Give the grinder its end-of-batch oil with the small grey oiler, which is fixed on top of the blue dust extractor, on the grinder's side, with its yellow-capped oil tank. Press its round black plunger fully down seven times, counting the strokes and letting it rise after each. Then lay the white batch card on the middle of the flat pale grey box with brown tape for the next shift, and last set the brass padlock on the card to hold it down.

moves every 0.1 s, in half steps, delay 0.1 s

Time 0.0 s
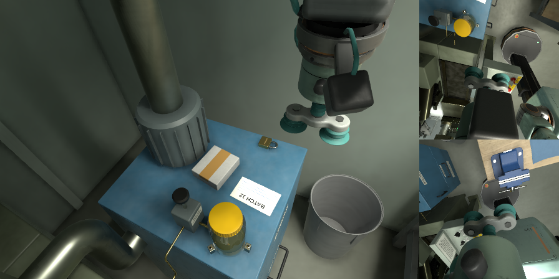C548 R630553256500600501588501452040e661500191 L527559308500600501587500451040e568500247

hold
L491510504
L478526510
L462544517500498500500
L449558524
L440570528500498500500
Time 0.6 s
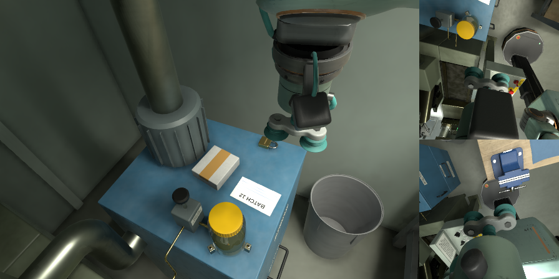C548 R630553256500600501588501452040e661500191 L521566310500600501588500452040e566502252

L436576530500496500500
L435578529
L435576529
L435578529502498501500
L432578530502496501500
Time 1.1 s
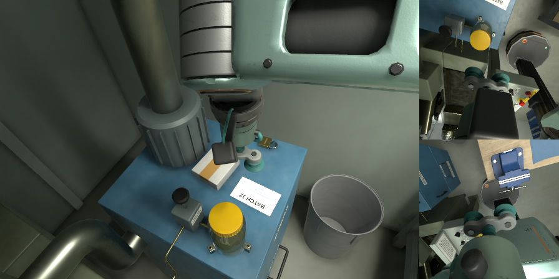C548 R630553256500600501588501452040e661500191 L503587319501600500589500454040e556512268

L431576532
R500500500 L430576529499498502500
L430574529
L428574528502498501500
L432568525
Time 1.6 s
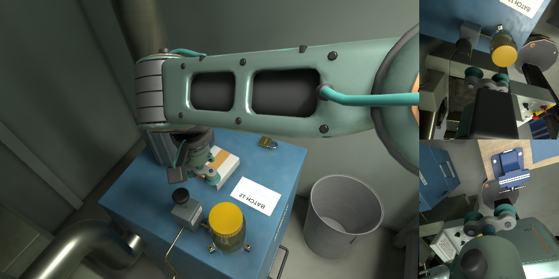C548 R630553256500600501588501452040e661500191 L483609327500600499590499456040e537527280

L439558522502498501500
L451546518
L464532514
L479518509
hold
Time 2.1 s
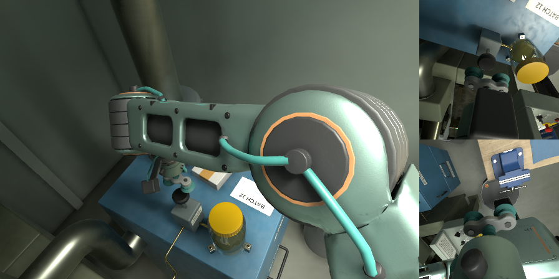C548 R629553256500600501588501452040e661500191 L469622332500600499590499457040e520540284

hold
hold
L501504498
L498524496
L499546495
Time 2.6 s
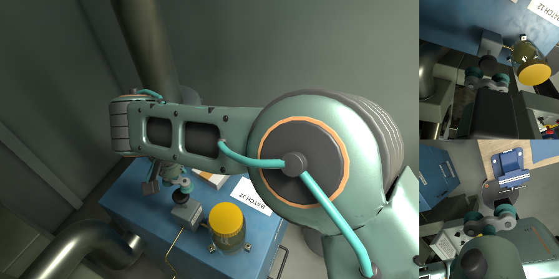C548 R630553256500600501588501452040e661500191 L469623332500600500590500457040e519541284

L499558497
L500562500
L500556500
L500550500
L499544502
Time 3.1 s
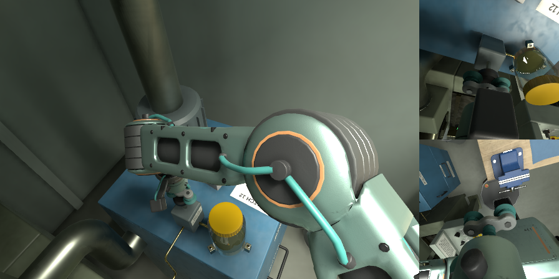C548 R630553256500600501588501452040e661500191 L469638331500600500590500457040e519549287

L499538502
L499528502
hold
hold
L500504500e505502503
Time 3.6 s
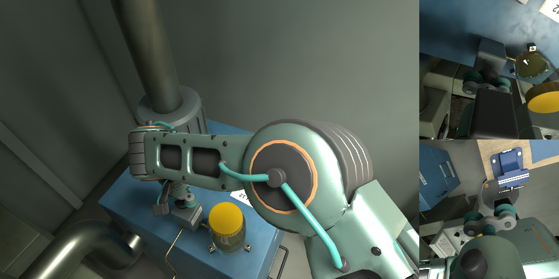C548 R630553255499600501588501452040e661500191 L469641331499600501590501457040e518552288

L500484500e507490500
L500464500
L501452498
L501460498
L501480498
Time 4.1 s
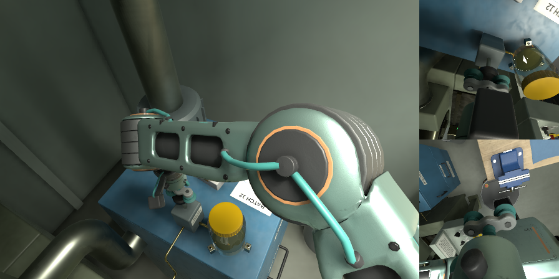C548 R630553256500600501588501452040e661500191 L469633331500600500590500457040e520548287

L500508500
L499532502
L499544502
L499548502
L499544502
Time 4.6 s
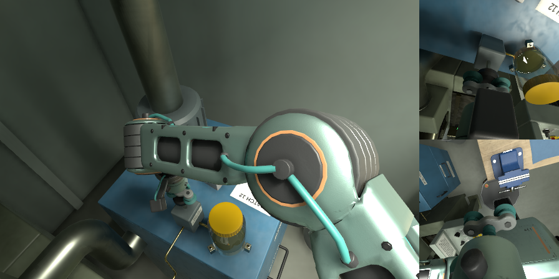C548 R630553256500600501588501452040e661500191 L469638331500600500590500457040e519550288

L498536503
L498528503
L498520503
L499504502
L499484502
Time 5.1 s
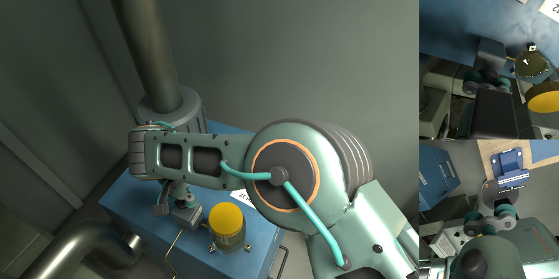C548 R630553255499600501588501452040e661500191 L469641331500600500590501457040e518553288

L500464500
L500454500
L501462498
L501480498
L500508500
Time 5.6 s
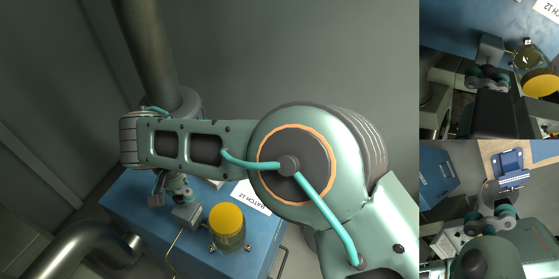C548 R630553256500600501588501452040e661500191 L469632331500600500590500457040e520546287

L499532502
L499544502
L498548503
L498544503
L498538503
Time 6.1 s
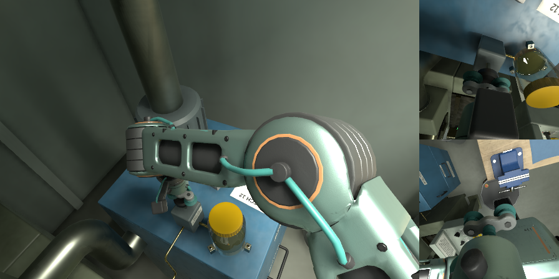C548 R630552255500600501588501452040e661500191 L469640331500600500590500457040e519551288

L498528503
L498520503
L499504502
L499484502
L500464500
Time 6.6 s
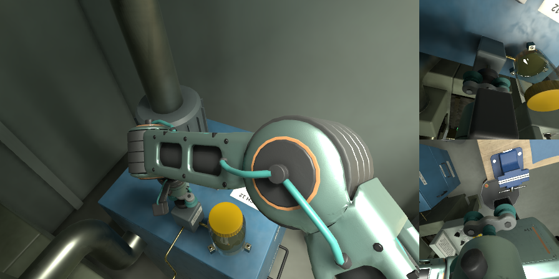C548 R630553256500600501588501452040e661500191 L469640331500600500590500457040e519552288

L500454500
L501462498
L500480500
L499508502
L499532502
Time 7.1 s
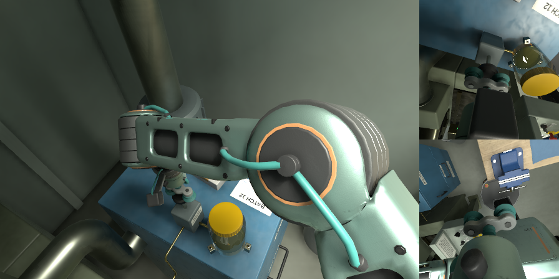C548 R630553256500600501588501452040e661500191 L469632331500600500590500457040e520546286

L499544502
L499550502
L499546502
L499538502
L499528502
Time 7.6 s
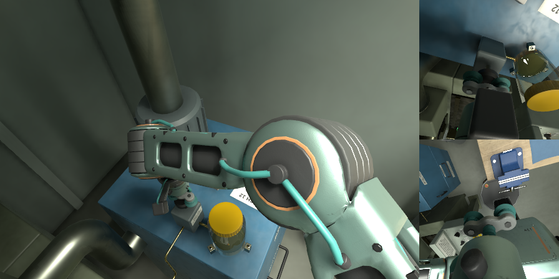C548 R630552256500600501588501452040e661500191 L469641331500600500590500457040e518552288

hold
hold
L497504501
L498484499
L500464500
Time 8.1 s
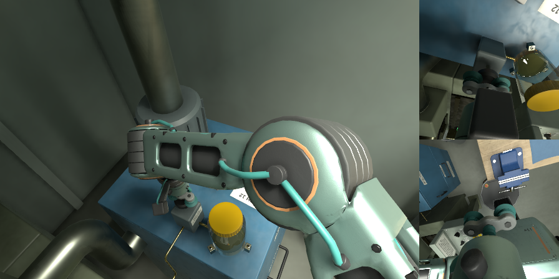C548 R630553256500600501588501452040e661500191 L469640331500600500590500457040e518552288

L501454498
L501464498
L500480500
L499506502
L500532500
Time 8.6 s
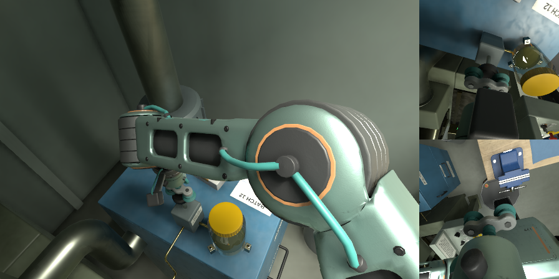C548 R630553256500600501588501452040e661500191 L469631331500600500590500457040e519546286

L499546502
L499550502
L499544502
L499536502
L499528502
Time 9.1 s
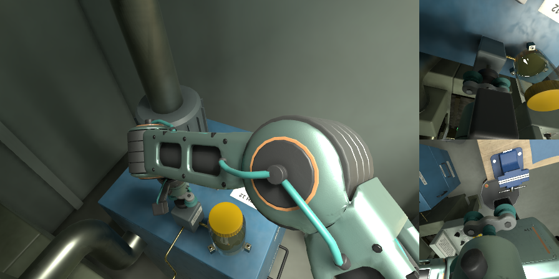C548 R630553256500600501588501452040e661500191 L469641331500600500590500457040e518552288

L499520502
L499504502e503504502
L500484500e504492500
L500464500
L501454498
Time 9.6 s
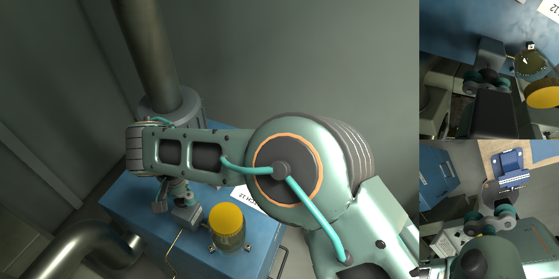C548 R630553256500600501588501452040e661500191 L469638331500600500590500457040e519551288

L501462498
L500480500
L499508502
L499532502
L500544500
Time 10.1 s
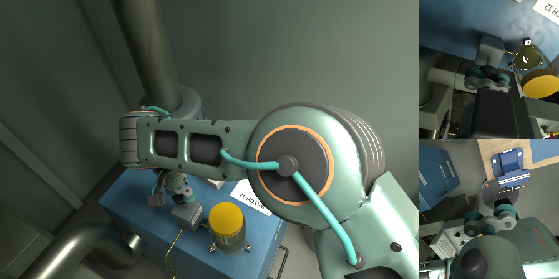C548 R630553256500600501588501452040e661500191 L469633331500600500590500457040e520547287

L499550502
L499544502
L499536502
L499528502
L499520502
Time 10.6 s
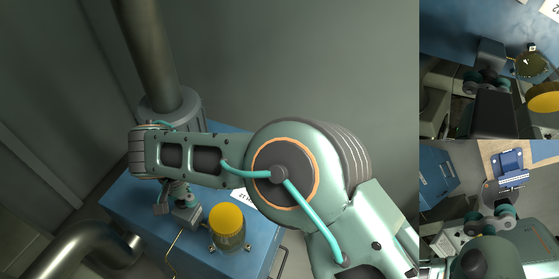C548 R630552255499600501588501452040e661500191 L469641331499600500590501457040e519553289

L499504502
L500484500
L500464500
L501454498
L501462498
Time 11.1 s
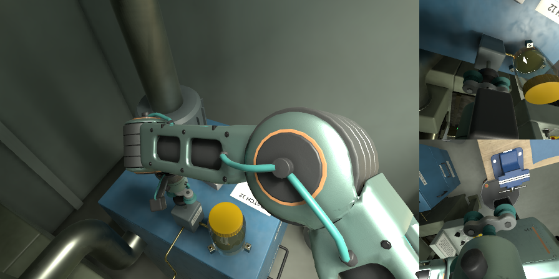C548 R630553256500600501588501452040e661500191 L469635331500600500590500457040e519549288

L501480498
L500508500
L499532502
L499544502
L499550502
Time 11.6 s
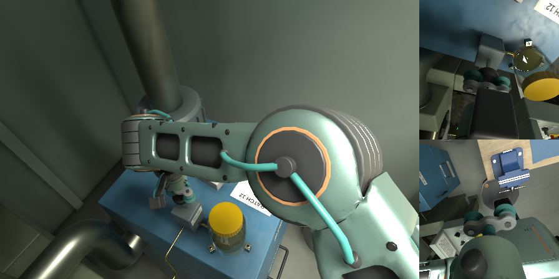C548 R630553256500600501588501452040e661500191 L469635331500600500590500457040e519548287

L498546503
L498538503
L498528503
hold
hold
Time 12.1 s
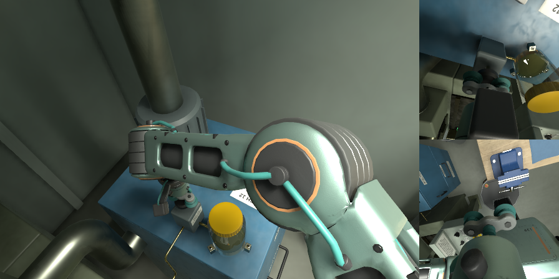C548 R630552255499600501588501452040e661500191 L469641331499600501590501457040e518553289

L499502502
L499478502
L502450504
L513436505500498500500
L541458517500492500500
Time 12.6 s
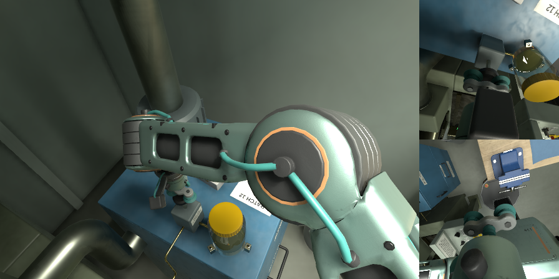C548 R629553256500600501588501452040e661500191 L469633332500600500590500457040e520548287

L568488530498488499500
L577520538497486501500
L577544538499488502500
L573554533500490500500
L571558529500490500500
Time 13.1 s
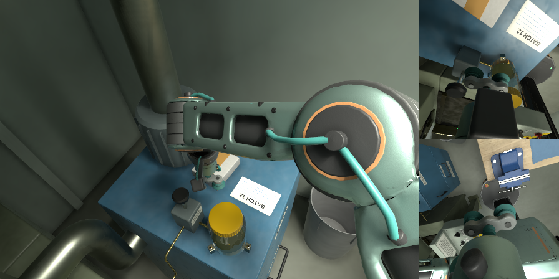C548 R630553256500600501588501452040e661500191 L488636340499600499595500467040e530546290

L571560525502492501500
L568560523502494501500
L561558522500496500500
L552550518500496500500
L539538513
